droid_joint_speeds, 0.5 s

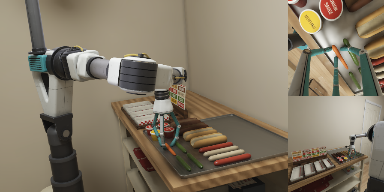R joints 97 101 -109 128 -100 80 -63, 272 -399 17, 0 0 -100, 1 -100 0, 35, tips 0 -24 200, 21 11 200, -21 12 200. Torso joints 387. Base. Camera -560 -1188 504, 66 71 -23, 71 -69 -10

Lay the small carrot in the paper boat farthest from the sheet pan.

[0.00, 0.00, 0.00, 0.00, 0.00, 0.00, 0.00, 0.88, 0.000, 0.014, 0.000, -0.010, -0.006, 0.001, 0.011, -0.007, 0.001, 0.000, 0.000, 0.000, 0.000]
